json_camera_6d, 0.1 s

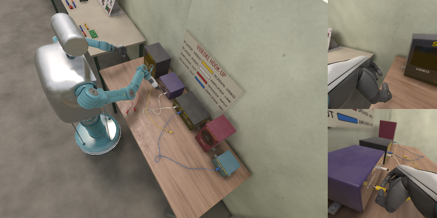R -47 -194 1445, 36 24 90, 44 81 -39, 1, tips 17 34 106, 19 55 108, 7 45 62. L -341 -485 1481, 52 55 66, -24 83 -51, 15, tips 17 -26 107, 17 -68 108, 6 -43 74. Base. Camera 1196, 13 -49 -86
{"right": {"position": [-0.047, -0.194, 1.445], "rotation": [0.823, -0.535, -0.188, 0.438, 0.810, -0.390], "gripper": 0.001, "thumb": [0.017, 0.034, 0.106], "index": [0.019, 0.055, 0.108], "middle": [0.007, 0.045, 0.062]}, "left": {"position": [-0.341, -0.485, 1.481], "rotation": [0.822, -0.105, -0.560, -0.239, 0.828, -0.506], "gripper": 0.015, "thumb": [0.017, -0.026, 0.107], "index": [0.017, -0.068, 0.108], "middle": [0.006, -0.043, 0.074]}, "base": [0.000, 0.000, 0.000]}

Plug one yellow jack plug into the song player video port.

{"right": {"position": [-0.043, -0.196, 1.447], "rotation": [0.823, -0.535, -0.187, 0.438, 0.810, -0.390], "gripper": 0.000, "thumb": [0.018, 0.037, 0.105], "index": [0.020, 0.051, 0.106], "middle": [0.007, 0.045, 0.063]}, "left": {"position": [-0.341, -0.485, 1.481], "rotation": [0.822, -0.105, -0.560, -0.239, 0.828, -0.507], "gripper": 0.015, "thumb": [0.017, -0.026, 0.107], "index": [0.017, -0.068, 0.108], "middle": [0.007, -0.044, 0.074]}, "base": [0.000, 0.000, 0.000]}
